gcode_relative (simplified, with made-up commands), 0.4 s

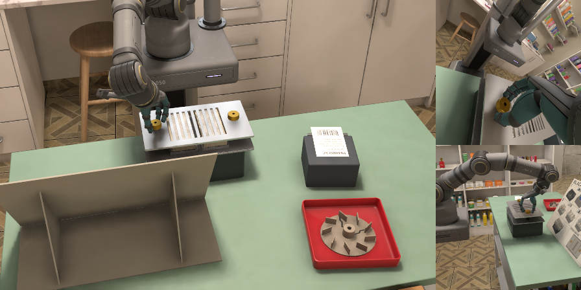R 476 -92 922, 0 0 -100, -79 61 0, 35, tips 13 16 104, 20 64 106, 5 63 106. Base. Camera 1567 -180 1748, -75 16 -64, 22 98 0

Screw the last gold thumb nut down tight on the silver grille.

G91 G1 X-0.2 Y-0.8 Z-0.1 A0.2 B-0.1 C-1.2 S22.5
M100 (thumb) 0.1 8.4 0.0
M100 (index) 0.0 -6.8 0.0
M100 (middle) 0.0 -5.9 0.0
